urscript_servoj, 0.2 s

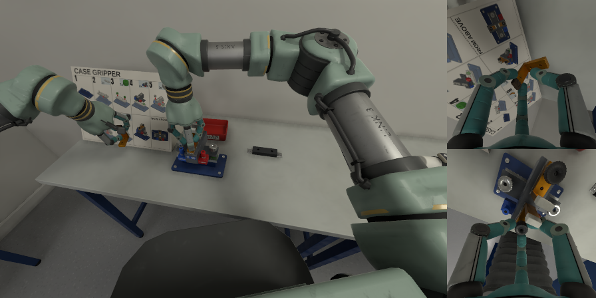R joints 107 7 -94 88 -108 108 -22, 473 37 161, 0 0 -100, -38 -92 0, 23, tips 0 -20 146, 17 9 146, -17 10 146. L joints 95 55 -86 110 -136 91 -155, 583 278 148, 52 -5 -85, -85 8 -53, 24, tips 0 26 147, 16 -7 148, -16 -7 148. Torso joints 319. Base. Camera 106 -10 504, 68 -10 -72, -15 -99 0
servoj([1.8636, 0.1283, -1.6405, 1.5414, -1.8874, 1.8786, -0.3759]) # right
rq_move(214) # right
set_thumb([0.000, -0.020, 0.146]) # right
set_index([0.017, 0.009, 0.146]) # right
set_middle([-0.017, 0.010, 0.146]) # right
servoj([1.6584, 0.9593, -1.4991, 1.9197, -2.3758, 1.5865, -2.7085]) # left
rq_move(211) # left
set_thumb([0.000, 0.026, 0.147]) # left
set_index([0.016, -0.007, 0.148]) # left
set_middle([-0.016, -0.007, 0.148]) # left
set_torso([0.319])
set_base([0.000, 0.000, 0.0000])

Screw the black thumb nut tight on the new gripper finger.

servoj([1.8615, 0.1269, -1.6382, 1.5406, -1.8907, 1.8829, -0.3366]) # right
rq_move(223) # right
set_thumb([0.000, -0.017, 0.145]) # right
set_index([0.012, 0.007, 0.144]) # right
set_middle([-0.013, 0.008, 0.144]) # right
rq_move(237) # left
set_index([0.008, -0.006, 0.145]) # left
set_middle([-0.008, -0.006, 0.145]) # left
set_base([0.000, 0.000, -0.0004])
